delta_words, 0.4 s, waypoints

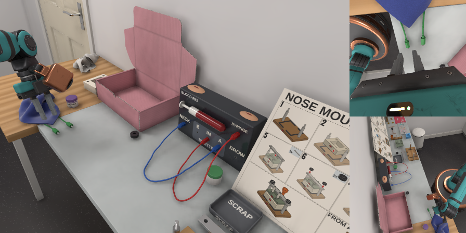R -403 481 706, 28 93 -23, 64 0 77, 25. Camera 554, 2 56 83, 100 -3 0

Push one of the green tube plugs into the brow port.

R right 8 down 58 near 5 cw 1 close 1
